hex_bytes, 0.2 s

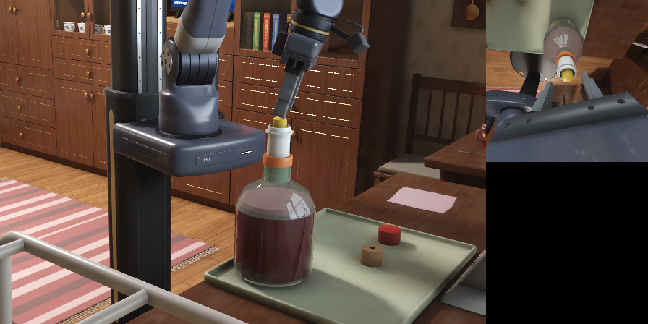R 73 185 1009, -26 96 6, -22 0 -98, 55. Base. Camera 490, 1 27 96, 100 -3 0

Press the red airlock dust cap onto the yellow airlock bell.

8B97257AD7F48438046BE800800800
